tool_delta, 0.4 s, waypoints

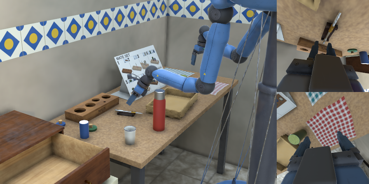R 415 687 2362, -10 99 14, 81 0 59, 94. L -44 788 1895, -54 83 12, -20 1 -98, 30. Base. Camera 866, 0 36 93, 100 0 0

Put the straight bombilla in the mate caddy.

R499499501500499500500 L503516502502497506500 B500500500
